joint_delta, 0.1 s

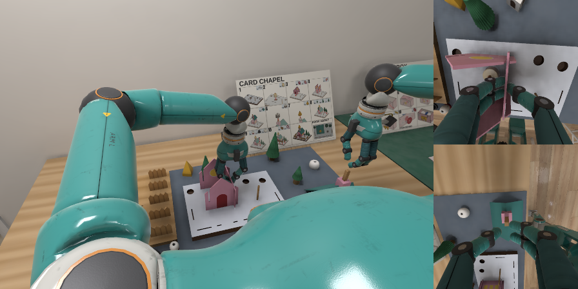R joints 74 94 -61 123 99 -84 -132, 365 -336 988, 1 0 -100, -100 0 -1, 13, tips 0 -16 146, 12 14 147, -12 15 147. L joints 103 31 -91 88 -83 77 -12, 449 2 915, 0 6 -100, 1 -100 -6, 0, tips 0 8 145, 12 -7 146, -12 -7 146. Torso joints 478. Base. Camera -69 156 1429, 80 -18 -58, -24 -97 -3

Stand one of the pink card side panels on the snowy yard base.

Rt500501500i500500500m500500500 Lt500502500i500500500m500499500
